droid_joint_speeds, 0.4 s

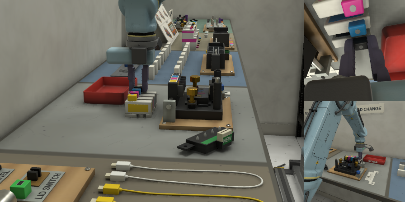R joints 7 28 8 99 -22 63 -104, 565 -11 900, 0 0 -100, 100 0 0, 18. Torso joints 398. Base. Camera 406 961 1141, 13 -95 -27, -99 -14 -1

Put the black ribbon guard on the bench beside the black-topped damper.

[0.00, -0.01, 0.00, 0.01, 0.00, -0.01, 0.00, 0.60, 0.000, 0.000, 0.000, 0.000]
